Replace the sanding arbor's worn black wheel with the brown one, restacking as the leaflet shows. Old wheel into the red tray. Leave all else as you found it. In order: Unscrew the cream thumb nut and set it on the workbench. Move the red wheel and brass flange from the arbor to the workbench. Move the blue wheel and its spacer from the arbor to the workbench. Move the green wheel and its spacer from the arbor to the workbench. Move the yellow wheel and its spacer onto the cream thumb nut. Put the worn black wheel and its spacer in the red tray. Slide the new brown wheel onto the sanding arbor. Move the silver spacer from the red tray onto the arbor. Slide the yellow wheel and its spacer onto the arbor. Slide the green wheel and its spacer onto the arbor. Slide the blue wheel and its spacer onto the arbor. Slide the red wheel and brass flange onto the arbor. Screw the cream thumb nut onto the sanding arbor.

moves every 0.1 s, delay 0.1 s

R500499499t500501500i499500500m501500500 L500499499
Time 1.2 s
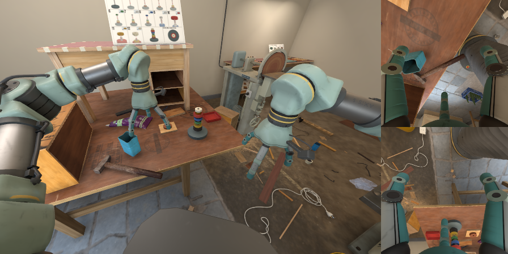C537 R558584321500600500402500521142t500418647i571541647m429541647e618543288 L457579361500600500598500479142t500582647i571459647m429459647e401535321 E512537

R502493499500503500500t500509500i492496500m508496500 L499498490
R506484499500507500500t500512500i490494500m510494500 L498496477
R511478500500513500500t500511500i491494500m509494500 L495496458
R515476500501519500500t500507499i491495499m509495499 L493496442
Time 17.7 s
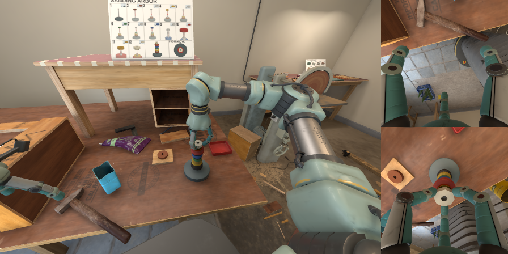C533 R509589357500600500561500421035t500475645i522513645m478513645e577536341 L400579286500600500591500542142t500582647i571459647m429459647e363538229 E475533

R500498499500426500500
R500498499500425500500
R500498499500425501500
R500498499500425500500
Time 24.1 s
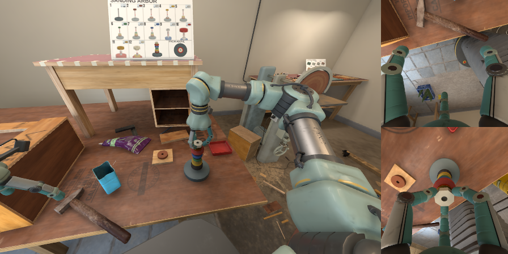C533 R508589357500600500553500415035t500475646i522513646m478513646e577537341 L400579286500600500591500542142t500582647i571459647m429459647e363538229 E475533

R500498498500425500500
R500498498500425500500
R500498498500426500500
R500498498500426500500
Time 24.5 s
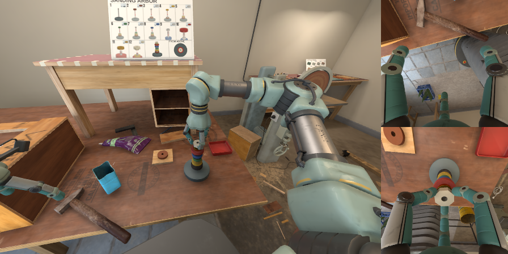C533 R508589357500600500598500482035t500475646i522513646m478513646e577533340 L400579286500600500591500542142t500582647i571459647m429459647e363538229 E475533

R500498498500426501500
R500498498500426500500
R501498498500426500500
R501498498500425500500
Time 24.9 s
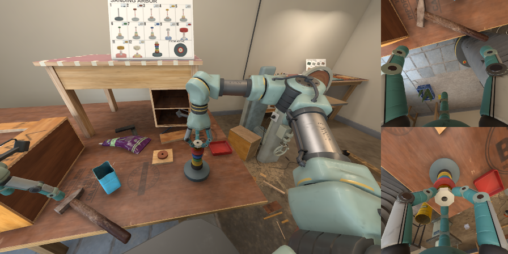C533 R508589357500600500580500560035t500475646i522513646m478513646e577531339 L400579286500600500591500542142t500582647i571459647m429459647e363538229 E475533

R501498499500425500500
R501498499500426500500t500509497i487493494
R501498499500440500500t500504499i494496498m506497498
R501497499500462500500t500499500i501500500m500501500
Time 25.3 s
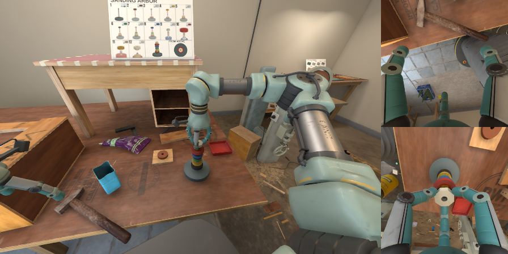C533 R508589357500600500511500599035t500475646i522513646m478513646e576528339 L400579286500600500591500542142t500582647i571459647m429459647e363538229 E475533

Rt500499500i501501500m499501500
Rt500497500i502501500m498501500
Rt500497500i503501500m497502500
Rt500492500i507504500m493504500
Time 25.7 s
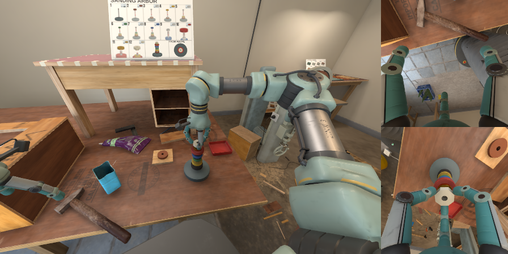C533 R508589357500600500487500599040t500472646i525514647m476514647e576527338 L400579286500600500591500542142t500582647i571459647m429459647e363538229 E475533

hold
hold
Rt500498500
hold
R500499499
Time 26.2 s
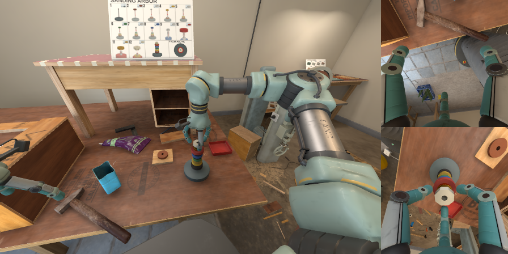C533 R508589357500600500487500599055t500464647i531518647m469518647e576527338 L400579286500600500591500542142t500582647i571459647m429459647e363538229 E475533

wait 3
R500499499500523501500
R500499499500546501500
R501499499500566500500
R501499499500572500500
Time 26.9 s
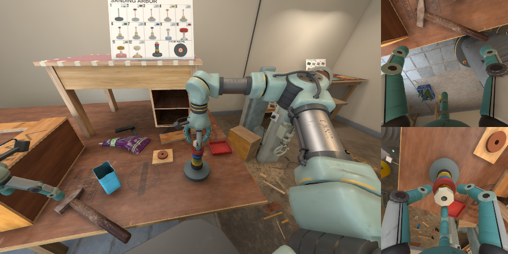C533 R508589357500600500506500600055t500464647i531518647m469518647e576528339 L400579286500600500591500542142t500582647i571459647m429459647e363538230 E475533

R501499499500574500500
R501499500500574500500
R501499499500574500500
R501499499500574500500
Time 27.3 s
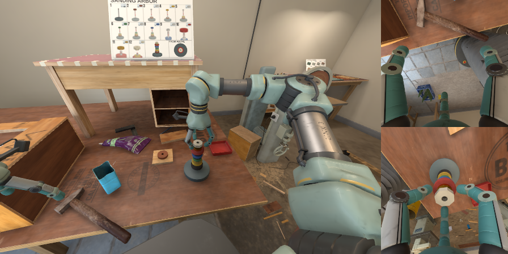C533 R508589357500600500576500565055t500464647i531518647m469518647e577530339 L400579286500600500591500542142t500582647i571459647m429459647e363538229 E475533

R500499499500574500500
R500499499500574500500
R500499499500574501500e499506502
R501498499500575500500
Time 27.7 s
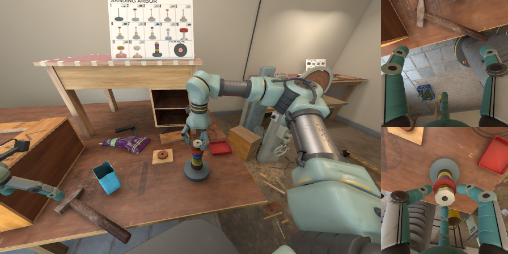C533 R508589357500600500599500488055t500464647i531518647m469518647e577533340 L400579286500600500591500542142t500582647i571459647m429459647e363538229 E475533

R501498499500575500500
R501498499500574500500
R500499499500574500500
R500499499500574500500
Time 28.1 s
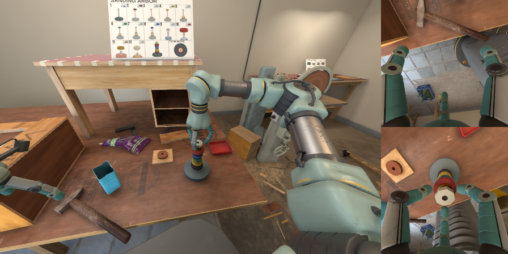C533 R508588357500600500558500418055t500464647i531518647m469518647e577535341 L400579286500600500591500543142t500582647i571459647m429459647e363538229 E475533

R500499499500574500500
R501499499500574500500
R501499499500574500500
R501499499500575501500
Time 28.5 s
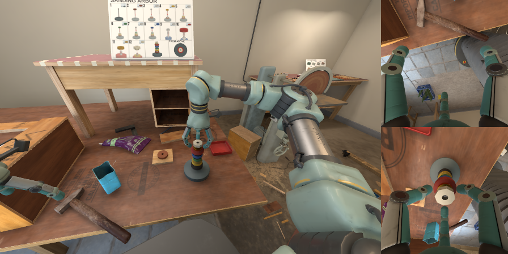C533 R508588357500600500480500402055t500464647i531518647m469518647e576538342 L400579286500600500591500543142t500582647i571459647m429459647e363538229 E475533

R500499499500575501500
R500499499500574500500
R501499499500574500500
R500499499500574500500
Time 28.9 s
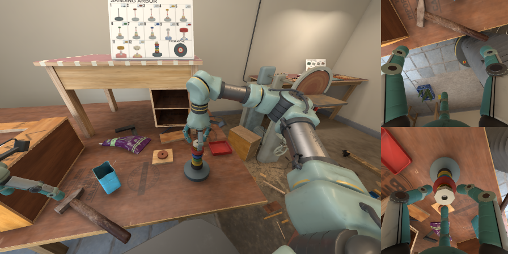C533 R508588357500600501414500449055t500464647i531518647m469518647e576542342 L400579286500600500591500542142t500582647i571459647m429459647e363538229 E475533

R500499499500574501500
R500499499500570501500t500504500i496498500m504498500
R501500499500551500500t500512500i489494500m510494500
R501500499499529500500t500512500m510494500
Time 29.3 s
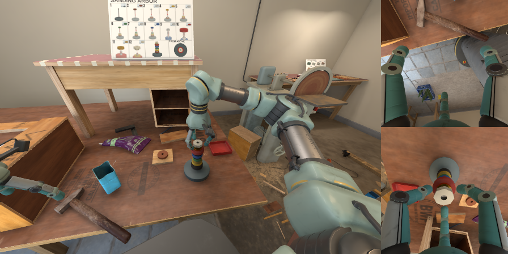C533 R508588357500600501404500528054t500465647i530518647m470518647e575546343 L400579286500600500591500542142t500582647i571459647m429459647e363538229 E475533

Rt500503499i495497498m505497498
R500499499500499500500t500504498i494496497m506496497
R500500499500477500500t500509496i489494494m510494495
R500499499501455500500
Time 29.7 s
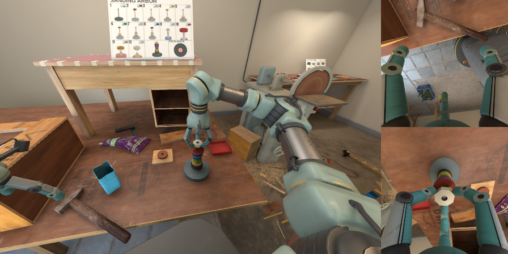C533 R508589357500600500414500551037t500472646i523513646m478513646e575548344 L400579286500600500591500542142t500582647i571459647m429459647e363538229 E475533

R500498499500436500500t500511496i488493495m512494495
R500498499500429500500i489493496
R500498499500426500500
R500498499500426501500
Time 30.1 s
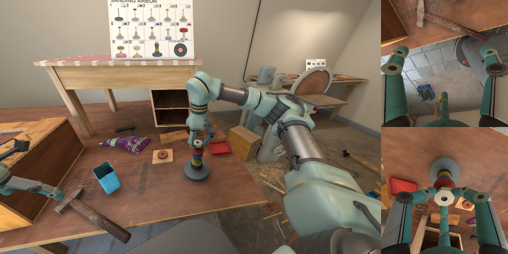C533 R508589357500600500400500496035t500473646i521513646m478512645e575545343 L400579286500600500591500542142t500582647i571459647m429459647e363538230 E475533

R500498499501426501500
R500498499501426500500
R500498499501426500500i489492495m512495496
R500498500500425500500t500509497i491493496m510496497
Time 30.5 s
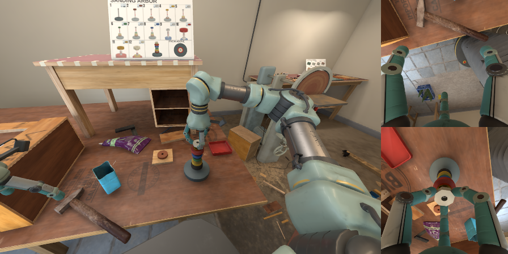C533 R508589357499600500435500424035t500473646i522513646m478512645e576541342 L400579286500600500591500542142t500582647i571459647m429459647e363538229 E475533

R500498500500425500500t500508498i493493497m508497498
R500498499500425500500m508496497
R500498499501426500500t500508497i490492496m510495496
R500499499501426500500t500509496i488491494m511494495
